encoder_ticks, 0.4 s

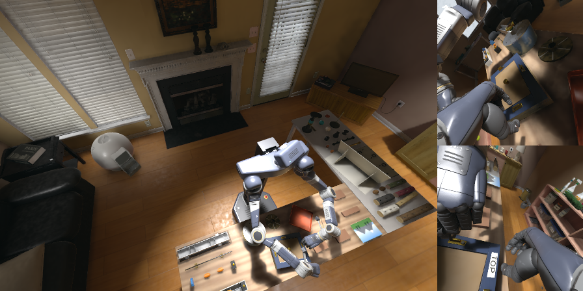R joints 12 71 -71 42 94 -63 -39, 625 -11 91, -15 8 -99, 48 88 0, 28, tips 15 25 125, 21 68 125, 3 68 126, -13 69 121, -28 71 109. L joints 33 58 -69 80 82 -77 -62, 505 59 100, 12 -1 -99, 11 99 0, 21, tips 15 -22 124, 15 -72 125, 7 -43 74, -10 -40 66, -22 -39 60. Torso joints 561. Base. Camera 504 -576 1587, -58 19 -79, 35 93 -3
2183,2856,1241,2522,3112,1329,1609,28,15,25,125,21,68,125,3,68,126,-13,69,121,-28,71,109,2418,2709,1264,2954,2984,1168,1347,21,15,-22,124,15,-72,125,7,-43,74,-10,-40,66,-22,-39,60,561,0,0,2048

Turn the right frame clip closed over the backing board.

2154,2865,1259,2464,3132,1309,1548,28,15,25,124,21,69,125,3,68,126,-13,69,121,-28,71,109,2421,2701,1260,2966,2975,1176,1347,21,15,-22,124,15,-72,125,7,-43,73,-10,-40,66,-21,-39,59,561,0,0,2048
